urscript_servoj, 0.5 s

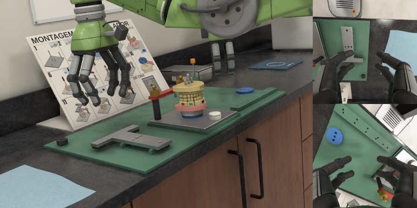R joints -7 -21 77 54 124 143 2, 478 -145 96, 0 1 -100, -62 78 1, 56, tips 19 -37 139, 18 34 135, -18 34 134, -18 -34 133. L joints 15 -21 86 51 111 158 8, 464 300 150, 0 0 -100, -3 100 0, 53, tips 18 35 146, 18 -35 147, -18 -35 147, -18 35 147. Torso joints 808. Base. Camera -194 808 327, 69 -68 -25, -72 -68 -13
servoj([-0.1273, -0.3620, 1.3467, 0.9487, 2.1628, 2.5039, 0.0405]) # right
rq_move(142) # right
set_thumb([0.019, -0.037, 0.139]) # right
set_index([0.018, 0.034, 0.135]) # right
set_middle([-0.018, 0.034, 0.134]) # right
set_ring([-0.018, -0.034, 0.133]) # right
servoj([0.2603, -0.3706, 1.5037, 0.8975, 1.9389, 2.7582, 0.1378]) # left
rq_move(147) # left
set_thumb([0.018, 0.035, 0.146]) # left
set_index([0.018, -0.035, 0.147]) # left
set_middle([-0.018, -0.035, 0.147]) # left
set_ring([-0.018, 0.035, 0.147]) # left
set_torso([0.808])
set_base([0.000, 0.000, 0.0000])

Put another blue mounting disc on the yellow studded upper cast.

servoj([0.0715, -0.2888, 1.1426, 1.0347, 2.2305, 2.4078, 0.3414]) # right
rq_move(168) # right
set_thumb([0.019, -0.032, 0.135]) # right
set_index([0.018, 0.030, 0.131]) # right
set_middle([-0.018, 0.030, 0.131]) # right
set_ring([-0.018, -0.030, 0.131]) # right
set_thumb([0.018, 0.034, 0.146]) # left
set_index([0.018, -0.034, 0.147]) # left
set_base([0.000, 0.000, -0.0002])
